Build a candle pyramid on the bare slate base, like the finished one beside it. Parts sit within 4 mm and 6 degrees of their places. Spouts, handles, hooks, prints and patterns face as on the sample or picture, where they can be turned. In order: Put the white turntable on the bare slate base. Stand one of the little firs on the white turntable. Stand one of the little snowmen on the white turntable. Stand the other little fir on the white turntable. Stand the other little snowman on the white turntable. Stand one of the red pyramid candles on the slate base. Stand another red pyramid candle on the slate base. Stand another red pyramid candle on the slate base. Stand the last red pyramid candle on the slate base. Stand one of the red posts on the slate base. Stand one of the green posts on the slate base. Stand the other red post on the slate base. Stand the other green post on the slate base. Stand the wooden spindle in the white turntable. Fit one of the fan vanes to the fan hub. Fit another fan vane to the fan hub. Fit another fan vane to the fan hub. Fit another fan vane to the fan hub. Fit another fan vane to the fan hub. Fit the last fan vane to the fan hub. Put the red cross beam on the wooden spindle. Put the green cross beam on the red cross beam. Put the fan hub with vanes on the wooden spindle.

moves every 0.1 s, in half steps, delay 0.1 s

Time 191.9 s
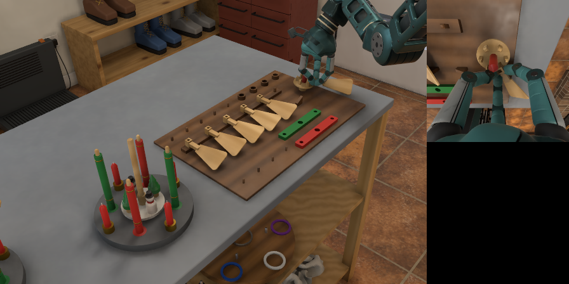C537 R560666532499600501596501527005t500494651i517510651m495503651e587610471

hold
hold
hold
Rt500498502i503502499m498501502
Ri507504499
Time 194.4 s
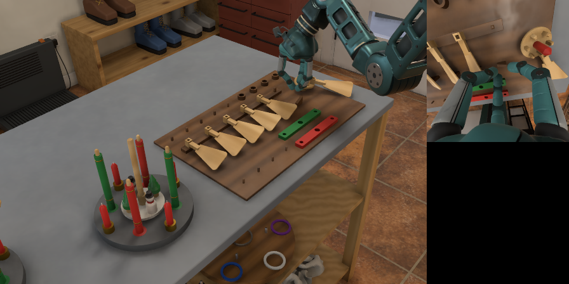C537 R541659515500600501600500500015t500491653i526515652m492504653e582619456

R398516492500536500500
R415520507500528500500
R438526515499520502500
R467528515501510503500
R492528507
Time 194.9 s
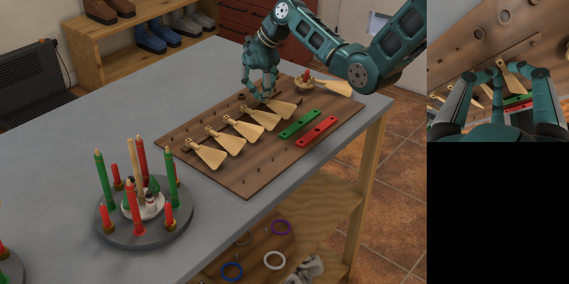C537 R519665514500600499597500475015t500491653i526515653m492504653e572617455

R504520502
hold
hold
hold
hold
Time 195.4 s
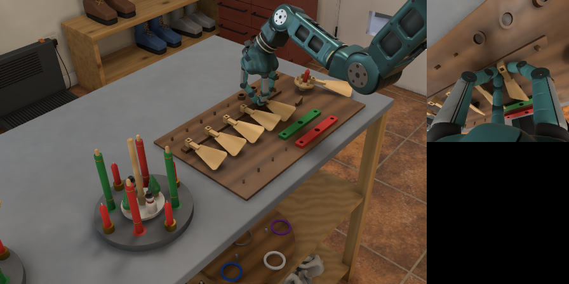C537 R519668515500600500597500475015t500491653i526515653m492504653e572617455

R502500501500502500500t500505500i496497500m504498499
R504500502500504500500
R504500502i495497500
Rt500503499i495497500
Ri495497500
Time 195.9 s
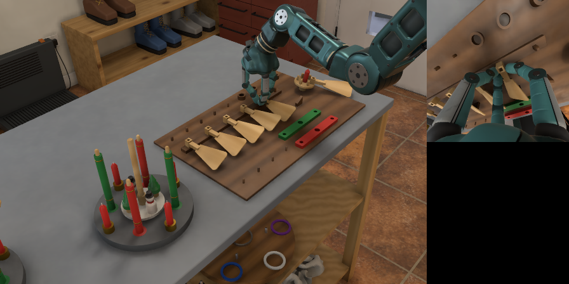C537 R519668515500600500596500473010t500493654i522513653m493504654e572617455

Rt500508496i494497497m508495495
Rt500518490i482490490m521488486
Rt500526482i472484480m531482474
Rt500529480i469482478m533481470
R500496500i470483479
R498482499i471483480
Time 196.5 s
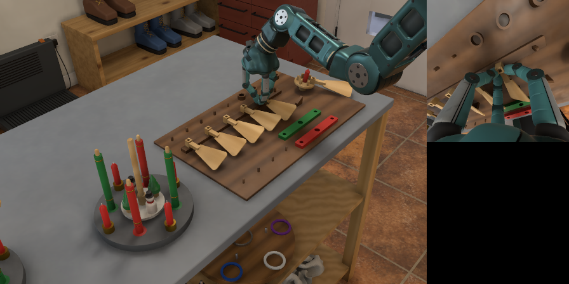C537 R519669515500600500596500473005t500495653i518510651m495503653e572617455

R502466501500502500500
R523460508501510503500
R550464517500518509500
R571474524500526513500
R584482529499532515500
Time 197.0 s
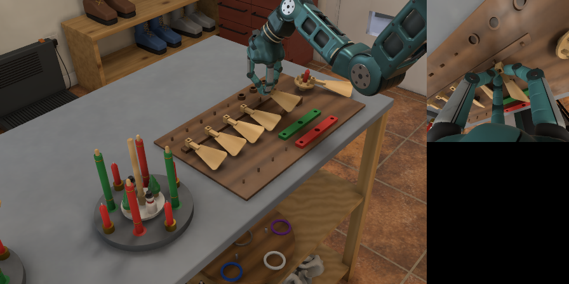C537 R524661517496600501594504466005t500495653i518510651m495503653e575618455

R588486531499534515500
R584490529496534516500
R580496529496532516500
R574500528497530514500
R556506518497522510500
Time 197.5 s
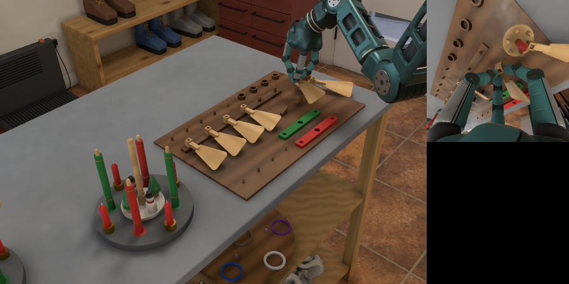C537 R546657525481598502578516440005t500495653i518510651m495503653e587622452

R535512511497514505500
R515512506
R505508503
R500504500
hold
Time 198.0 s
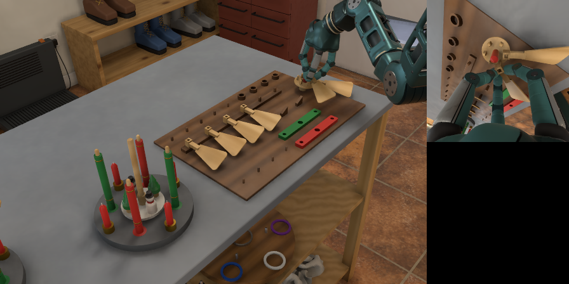C537 R555659528476597503569519431005t500495653i518510651m495503653e590622451

R500502500
hold
hold
R498500499
hold
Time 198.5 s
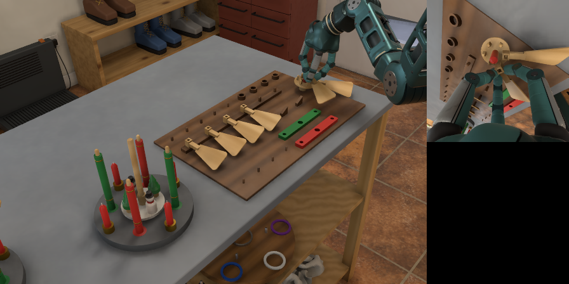C537 R555660528477597503570519431005t500495653i518510651m495503653e590622451

hold
hold
R500500500497500501500
R499500502492502503500
R498500504489502503500
R499502502
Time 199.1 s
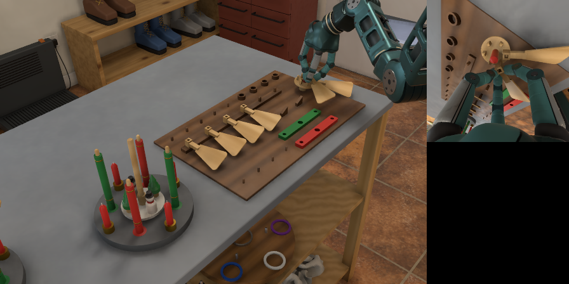C537 R554660528476597499569517429005t500495653i518510651m495503653e590622452

R499506502
R497508501501500498500
R496508500501500494500
R493510501499500488500
R490510502499500486500
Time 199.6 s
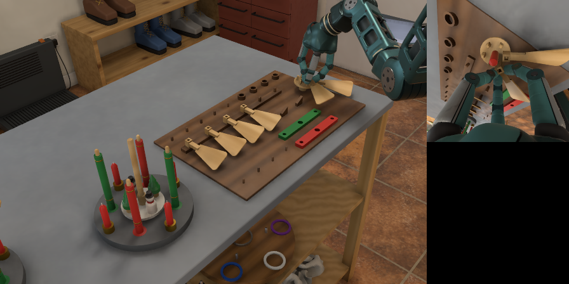C537 R554661528477597498569515429005t500495653i518510651m495503653e590621453

R490510502498500483500
R492512503498500483500
R495512502499500486500
R497516501
R499514502499498497500
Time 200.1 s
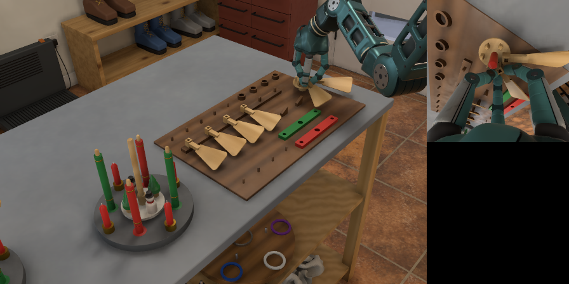C537 R552664528491600496570503429004t500495653i517510651m495503653e586620455

R502506501500494500500
R505500503500486500500
R509502505499476502500
R509502505499470502500
R512502504500466500500
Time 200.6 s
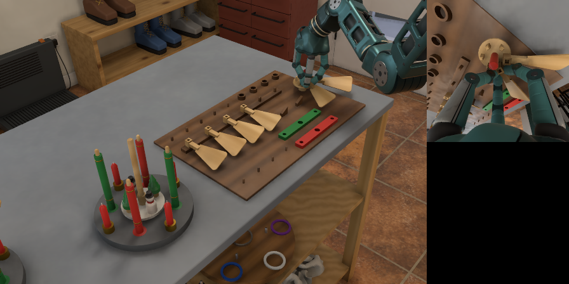C537 R553664528492600495579503439004t500495653i517510651m495503653e586619457

R511502506500464500500
R510502507500464500500
R510502507500466500500
R508502506500466500500
R508504506500464500500
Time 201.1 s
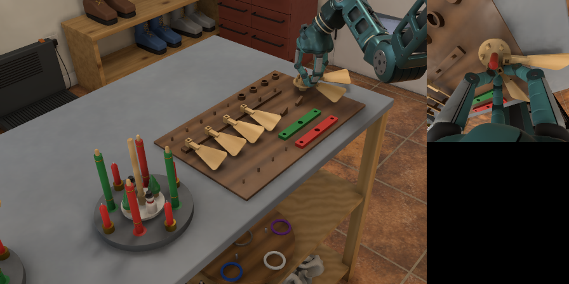C537 R556664529494600493594503467004t500495653i517510651m495503653e587616463

R507502508500464500500
R507502508500466500500
R506502510500466500500
R504502509500464500500
R504502509498464499500
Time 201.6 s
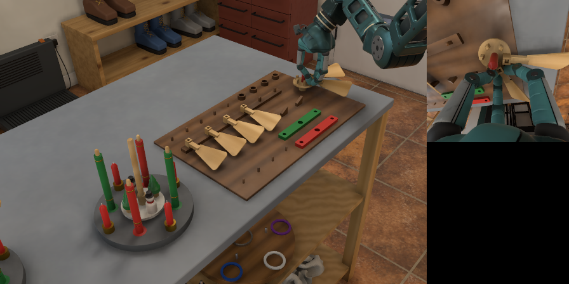C537 R558664531497600492600503499004t500495653i517510651m495503653e588611470

R504502509498464499500
R503502511500466500500
R502502510500466500500
R502502510500468500500
R500504509500472500500
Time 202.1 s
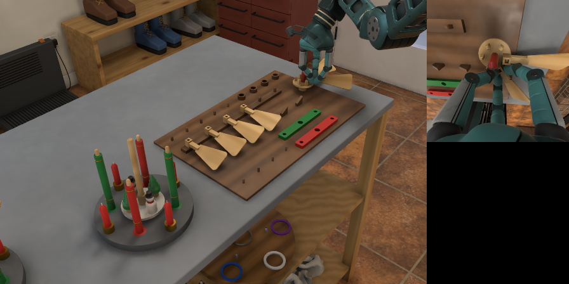C537 R559664533500600491595503531004t500495653i517510651m495503653e586604478

R499504506500480500500
R497502505500490500500
R496502503500500500500
R497504501500506500500
R497510501
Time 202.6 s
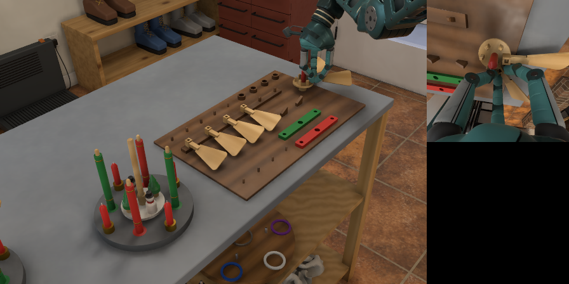C537 R560664534501600491591503541004t500495653i517510651m495503653e585600482

R497512501498502499500
R497512501
R497510501
hold
R496506500
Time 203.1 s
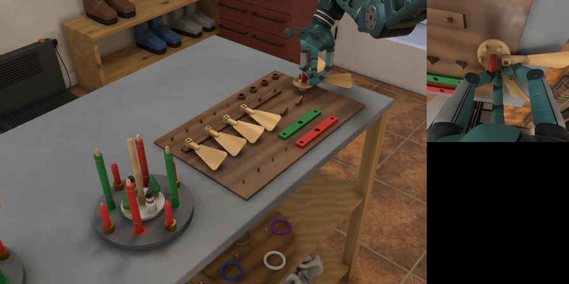C537 R560665534501600490592503540004t500495653i517510651m495503653e586600482

R496502500
R497498501
R497498501
R499500502502502501500
hold
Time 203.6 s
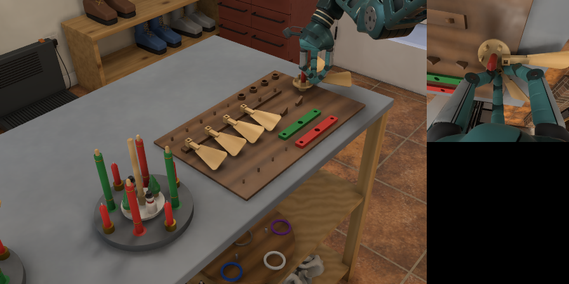C537 R560665534501599490592503540004t500495653i517510651m495503653e585600482

hold
hold
hold
hold
hold
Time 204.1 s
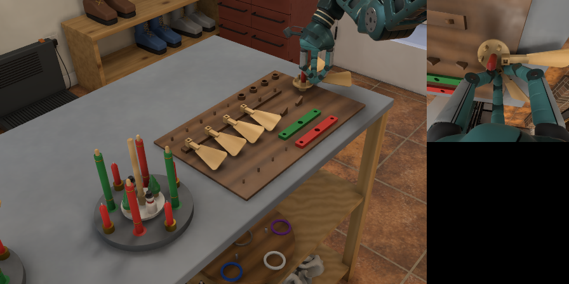C537 R560665534500600491592504539004t500495653i517510651m495503653e586601481

Rt500498499i499500498m503498498
Rt500497499i507504498m498501500
hold
Ri507504498
Ri506504501
R498500499i503501502
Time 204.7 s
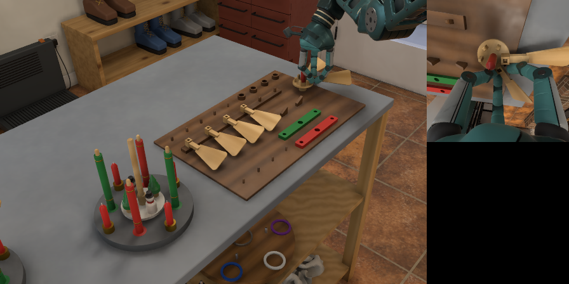C537 R560665534500600491592503539014t500492652i525514649m492504653e586601481

Ri500500502
Rt500500501
hold
hold
hold
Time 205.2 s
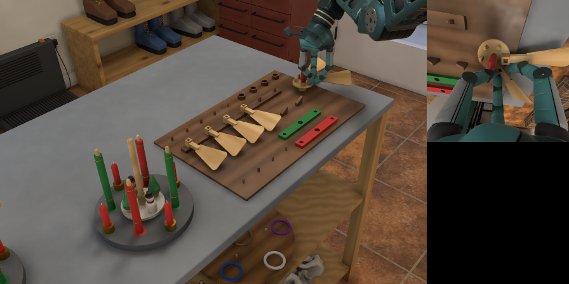C537 R560665534500600491592504539015t500492653i526515651m492504653e586601481

R499486502
R497468501t500500499
R491450495501502498500t500500499i500500501
R481442485501508498500
R452454470501518498500
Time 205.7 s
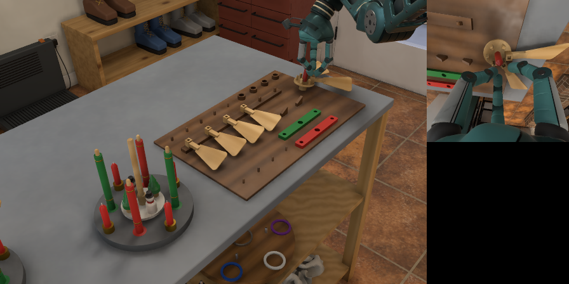C537 R558657533501600491593503538015t500491653i526515651m492504653e585602480

R427474455503526499500i499500501
R413494447504530497500
R411508446505532498500
R411516446505532498500
R413520445504532500500
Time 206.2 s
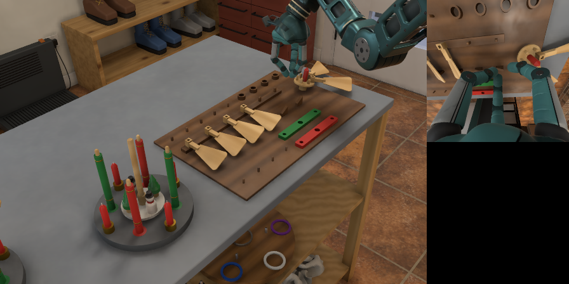C537 R540653523501600494599500516015t500491652i525515652m492504653e578611468

R414524448504532500500
R414526448504532500500
R416528449504530500500
R420530451504528500500
R437532460504524502500
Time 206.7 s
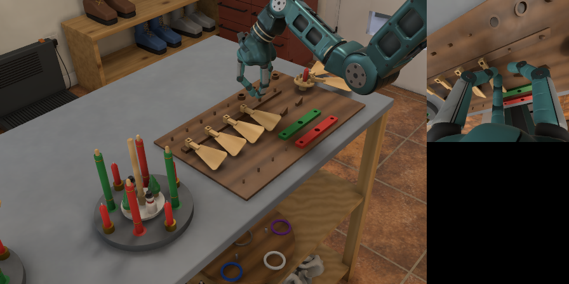C537 R514660507501600498599499484015t500491652i525515652m492504653e570616455

R458532473504516502500
R480532487502508501500
R495530497
R502518501
R502506501
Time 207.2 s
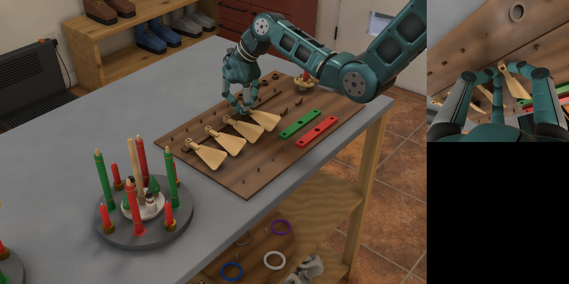C537 R506667503500600500597500474015t500491652i525515652m492504653e567618450

hold
hold
hold
R501500503500504500500t500505500i496498500m504498499
R503500504500508500500
R503500504t500504500i496498500
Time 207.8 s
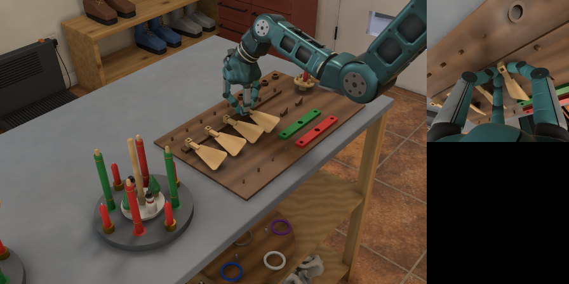C537 R507668503500600500596500472012t500492653i524514652m493504653e568618450

Ri496498500
Ri496498500
Rt500504498i499500499
Rt500513493i488493494m515491491
Rt500522486i476486486m526485480
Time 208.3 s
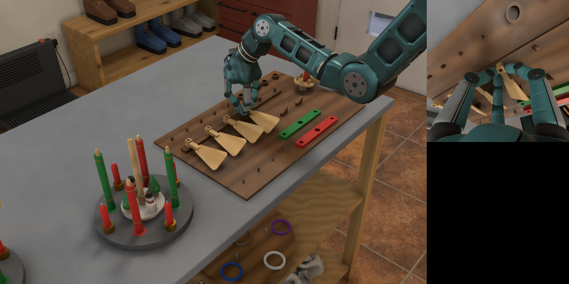C537 R507668503500600500596500471010t500493654i521512653m493504654e568618450

Rt500525483i473484483m529483475
R500496500
R501482498t500525483i474485483m529483475
R504468502
R523464512498504504500t500523485i477487486m526485478
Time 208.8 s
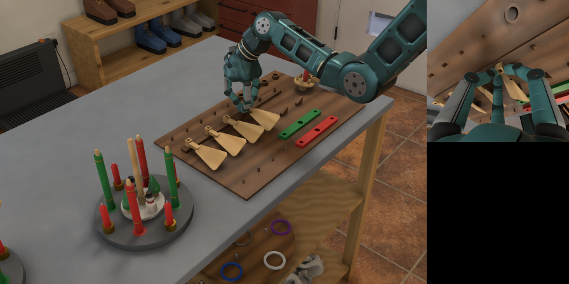C537 R507666503500600500596500471005t500494653i518510651m495503652e568618450

R548466525496510507500t500520488i480488489m524486482
R573474538495514509500
R588480548494516511500
R595486552492518511500t500521487
R595488552492518511500
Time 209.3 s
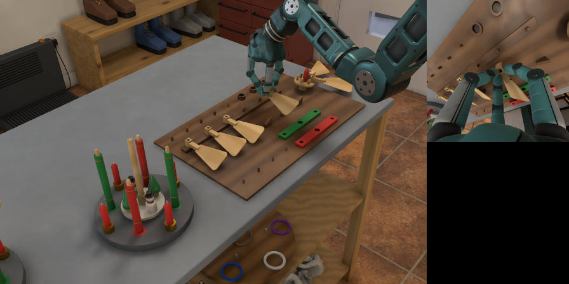C537 R524658512492600497592506460006t500494653i518511651m494503653e575619452

R595490552493518510500
R593494551493518510500
R589496549493518510500
R582500546493516510500
R562506533493512505500
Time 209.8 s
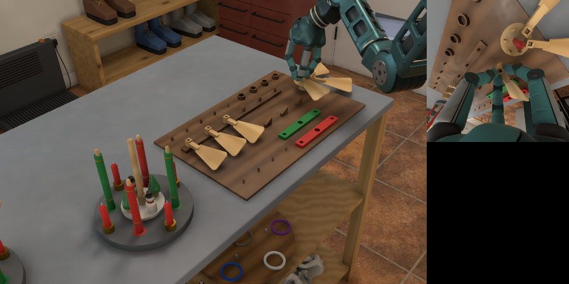C537 R546656525481598492583512446006t500494653i518511651m494503653e586619457

R539512521496508503500
R518510509
R504508502
hold
hold
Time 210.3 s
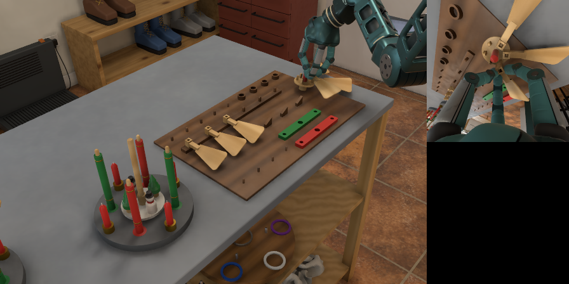C537 R556659530478597491579513441006t500494653i518511651m494503653e590618460

hold
R500502500
hold
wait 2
R499500502496498498500
R500502504489494494500
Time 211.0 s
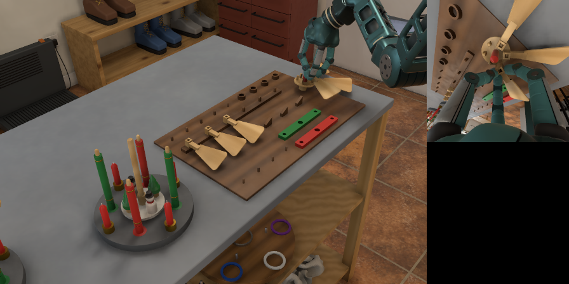C537 R556659530478597491579512441006t500494653i518511651m494503653e590618460

R499502506490492493500
R498504504
R497506501
R497508496501500498500
R496508495503500495500
